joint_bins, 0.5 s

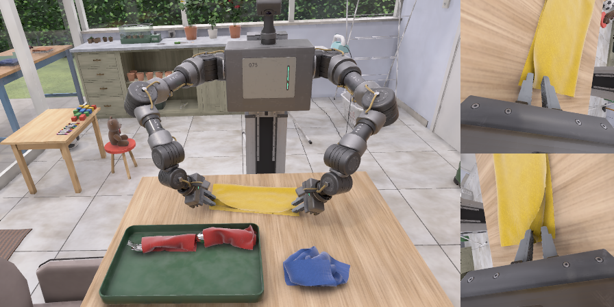R joints 88 35 -125 81 -43 44 61, 480 -221 25, -40 53 -75, 89 0 -47, 16. L joints 84 17 -115 69 -49 43 -113, 518 83 26, -41 -50 -76, -88 0 47, 16. Torso joints 693. Base. Camera 1459 -66 756, -88 -7 -48, -6 100 -4

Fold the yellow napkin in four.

131 118 123 103 123 147 119 37 135 123 118 108 125 148 118 38 128 128 128 128
